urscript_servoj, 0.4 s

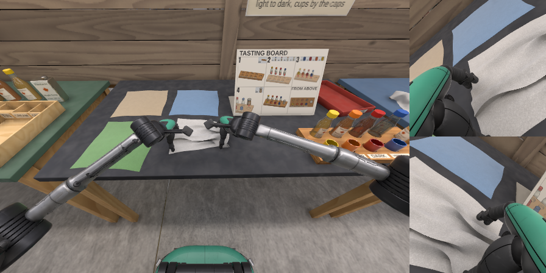R joints 67 43 -74 110 -152 64 -108, 554 -65 21, 13 17 -98, 99 4 14, 93, tips 15 -2 126, 24 104 125, 6 106 126, -10 40 66, -21 40 59. L joints 39 39 -43 118 16 -77 53, 534 129 22, 15 -3 -99, -99 -1 -15, 90, tips 15 -1 126, 24 -106 124, 6 -106 126, -10 -40 66, -21 -39 60. Torso joints 219. Base. Head 0 38. Camera 152 0 448, 68 0 -73, 0 -100 0
servoj([1.1624, 0.7461, -1.2868, 1.9199, -2.6508, 1.1256, -1.8790]) # right
rq_move(9) # right
set_thumb([0.015, -0.002, 0.126]) # right
set_index([0.024, 0.104, 0.125]) # right
set_middle([0.006, 0.106, 0.126]) # right
set_ring([-0.010, 0.040, 0.066]) # right
set_little([-0.021, 0.040, 0.059]) # right
servoj([0.6747, 0.6866, -0.7538, 2.0527, 0.2799, -1.3509, 0.9170]) # left
rq_move(16) # left
set_thumb([0.015, -0.001, 0.126]) # left
set_index([0.024, -0.106, 0.124]) # left
set_middle([0.006, -0.106, 0.126]) # left
set_ring([-0.010, -0.040, 0.066]) # left
set_little([-0.021, -0.039, 0.060]) # left
set_torso([0.219])
set_base([0.000, 0.000, 0.0000])
set_head([0.0007, 0.6648])

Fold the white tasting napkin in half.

servoj([1.1255, 0.7935, -1.3011, 2.0285, -2.7046, 1.1629, -1.8235]) # right
rq_move(0) # right
set_thumb([0.015, -0.022, 0.120]) # right
set_index([0.024, 0.106, 0.125]) # right
set_middle([0.006, 0.106, 0.125]) # right
servoj([0.6141, 0.7220, -0.7594, 2.1329, 0.2407, -1.3629, 0.9566]) # left
rq_move(0) # left
set_thumb([0.017, 0.019, 0.119]) # left
set_middle([0.006, -0.106, 0.125]) # left
